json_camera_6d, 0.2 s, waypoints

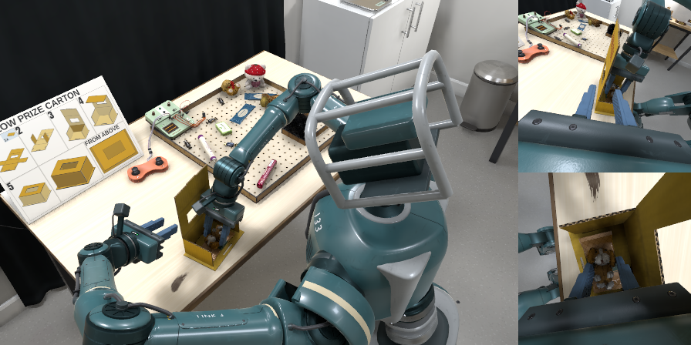R -117 170 1166, -21 82 53, -86 -42 30, 39. L -219 127 1029, 47 -23 85, 86 34 -38, 30. Base. Camera 1712, -1 -72 -69
{"right": {"position": [-0.117, 0.170, 1.166], "rotation": [-0.468, 0.387, -0.794, -0.857, -0.417, 0.302], "gripper": 0.039}, "left": {"position": [-0.219, 0.127, 1.029], "rotation": [0.196, -0.913, -0.358, 0.860, 0.335, -0.385], "gripper": 0.030}, "base": [0.000, 0.000, 0.000]}

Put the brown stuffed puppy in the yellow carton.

{"right": {"position": [-0.117, 0.170, 1.166], "rotation": [-0.468, 0.387, -0.795, -0.857, -0.417, 0.302], "gripper": 0.046}, "left": {"position": [-0.219, 0.127, 1.029], "rotation": [0.196, -0.913, -0.358, 0.860, 0.335, -0.385], "gripper": 0.030}, "base": [0.000, 0.000, 0.000]}
